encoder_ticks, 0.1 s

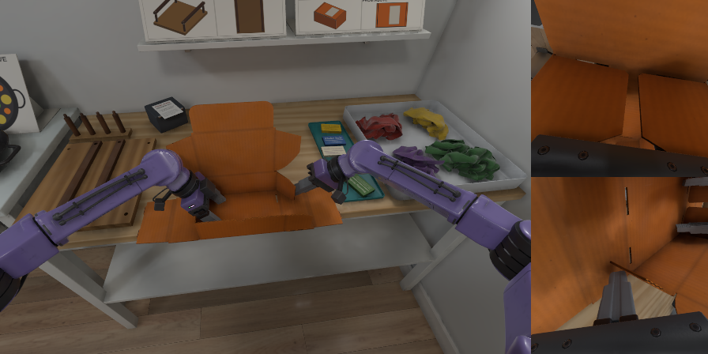R joints 69 51 102 84 -49 -62 35, 600 -161 854, 21 69 -69, -7 72 69, 0. L joints 75 36 97 84 -58 -79 -25, 557 65 840, 0 -49 -87, 100 -1 0, 76. Torso joints 686. Base. Head -7 46. Camera 125 -10 1404, 70 -8 -71, -12 -99 0
2836,2633,3210,3003,1494,1344,2447,0,2905,2460,3155,3006,1388,1154,1759,76,686,0,0,2048,1969,2568

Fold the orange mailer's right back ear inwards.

2837,2630,3208,2999,1500,1338,2447,0,2884,2456,3153,2995,1378,1172,1738,76,685,0,0,2048,1967,2568
